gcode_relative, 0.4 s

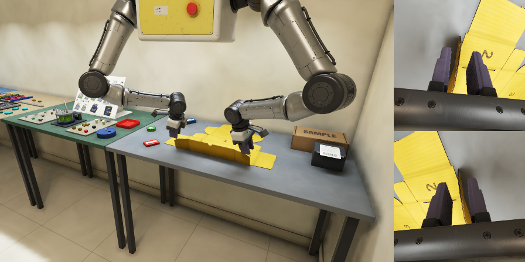R 88 -232 98, 24 -27 -93, -94 17 -29, 24. L 100 118 98, 26 24 -93, 95 10 29, 24. Base. Camera -758 -396 503, 84 39 -37, 43 -90 2

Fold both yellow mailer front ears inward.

T1 G91 G1 X1.9 Y-1.0 Z-7.0 A0.0 B-0.5 C-0.5 S24.4
T2 G91 G1 X2.0 Y1.5 Z-6.9
